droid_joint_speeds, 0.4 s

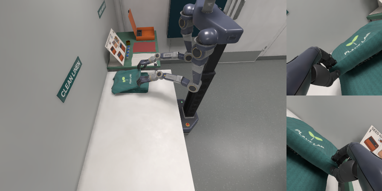R joints 60 -17 -43 89 41 -23 -59, 497 -187 99, 45 3 -89, 89 6 45, 2, tips 14 43 122, 23 59 126, 3 61 127, -13 53 122, -28 54 110. L joints -55 -2 21 82 -54 -31 64, 500 27 98, 45 -5 -89, -89 9 -45, 1, tips 20 -44 122, 22 -61 126, 3 -59 125, -12 -53 121, -27 -55 109. Torso joints 744. Base. Camera 440 927 1030, 3 -63 -78, -100 2 -5

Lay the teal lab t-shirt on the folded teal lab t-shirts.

[-0.61, -0.13, 0.64, -0.11, 1.28, 0.17, -1.22, 1.00, 0.000, 0.000, 0.000, 0.000, 0.000, 0.000, 0.000, 0.000, 0.000, 0.000, 0.000, 0.000, 0.000, 0.000, 0.000, -0.11, -0.20, -0.18, -0.11, -0.77, -0.09, 0.94, 1.00, 0.000, 0.000, 0.000, 0.000, 0.000, 0.000, 0.000, 0.000, 0.000, 0.000, 0.000, 0.000, 0.000, 0.000, 0.000, -0.001, 0.000, 0.000, 0.000]
